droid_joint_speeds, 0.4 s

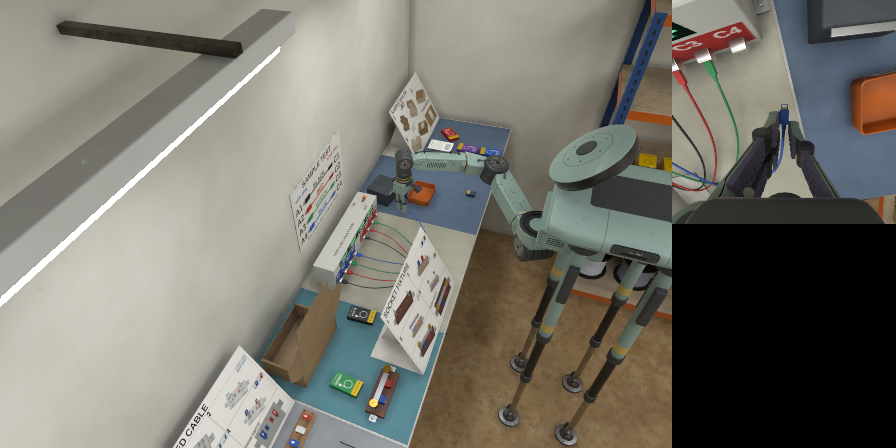R joints 60 100 -83 84 100 -99 40, 766 -163 99, -1 1 -100, -25 -97 0, 10. Torso joints 601. Base. Camera 287 1304 1517, 35 -62 -70, -90 -42 -8

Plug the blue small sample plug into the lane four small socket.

[-0.39, -0.10, -0.10, -0.42, -0.14, 0.06, -0.86, 1.00, 0.000, 0.000, 0.000, 0.000]
